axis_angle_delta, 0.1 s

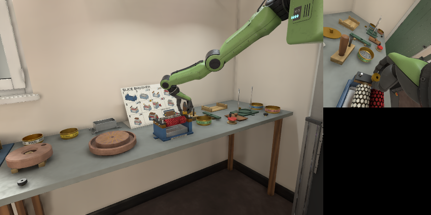R 420 -480 126, -2 0 -100, -99 -16 2, 22, tips 14 29 124, 23 65 126, 6 67 125, -10 43 56. Base. Camera 627 600 438, -6 -97 -25, -100 8 -5

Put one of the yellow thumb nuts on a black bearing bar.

position: 0.0 0.1 0.1; rotation: 0.02 0.00 1.00 1.0; gripper: 0.9; thumb: 0.0 0.1 0.0; index: 0.1 0.0 0.0; middle: 0.0 -0.1 0.0; ring: 0.0 0.0 0.0
base: 0.0 0.0 0.0
